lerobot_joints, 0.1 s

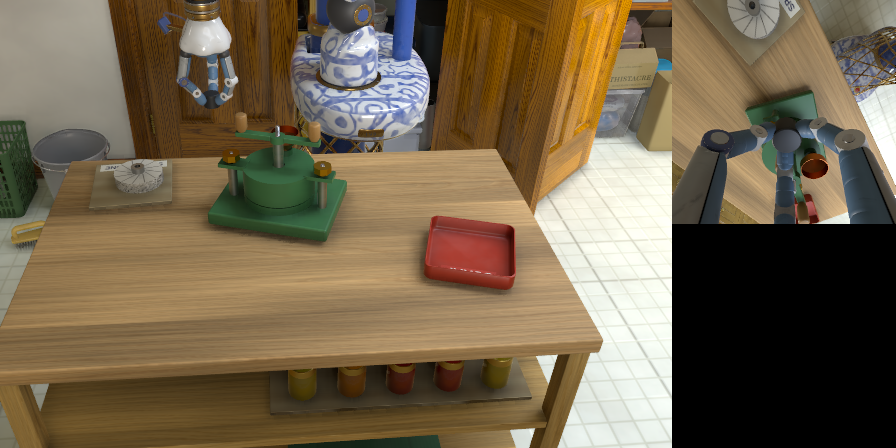R joints 63 28 37 84 -18 74 -140, 448 -296 215, -1 0 -100, -44 90 1, 22, tips 0 -17 146, 19 11 147, -14 10 145. Torso joints 523. Base. Camera 1601 -176 761, -80 8 -59, 8 100 2
{"j1.pos": 63.5, "j2.pos": 28.3, "j3.pos": 37.5, "j4.pos": 84.3, "j5.pos": -17.5, "j6.pos": 73.8, "j7.pos": -140.3, "grip.pos": 15, "thumb_x.pos": 0.0, "thumb_y.pos": -17.5, "thumb_z.pos": 145.8, "index_x.pos": 19.1, "index_y.pos": 10.8, "index_z.pos": 146.7, "middle_x.pos": -14.1, "middle_y.pos": 9.6, "middle_z.pos": 145.2, "t1.pos": 523.4, "forward.pos": 0.0, "left.pos": 0.0, "turn_left.pos": 0.0}

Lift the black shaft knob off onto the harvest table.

{"j1.pos": 63.9, "j2.pos": 30.8, "j3.pos": 33.1, "j4.pos": 89.0, "j5.pos": -18.0, "j6.pos": 65.5, "j7.pos": -131.1, "grip.pos": 5, "thumb_x.pos": 0.0, "thumb_y.pos": -0.5, "thumb_z.pos": 137.1, "index_x.pos": -6.7, "index_y.pos": -3.3, "index_z.pos": 130.7, "middle_x.pos": 7.1, "middle_y.pos": -0.1, "middle_z.pos": 132.3, "t1.pos": 523.3, "forward.pos": 0.1, "left.pos": 0.0, "turn_left.pos": 0.0}
